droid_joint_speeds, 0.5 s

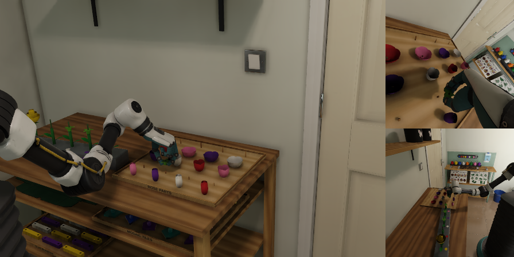R joints 33 20 72 -19 -95 71, 515 -489 61, -1 0 -100, 11 -99 0, 9, tips 15 33 125, 24 57 126, 6 57 126, -10 40 61, -21 40 55. Torso joints 380. Base. Camera -790 -646 693, 93 4 -37, 2 -100 -5

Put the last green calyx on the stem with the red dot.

[0.13, -0.23, 0.31, -0.12, -0.15, -0.50, 1.00, 0.000, 0.000, 0.000, 0.000, 0.000, 0.000, 0.000, 0.000, 0.000, 0.000, 0.002, -0.002, 0.000, 0.000, 0.000, 0.000, 0.000, 0.000, 0.000]
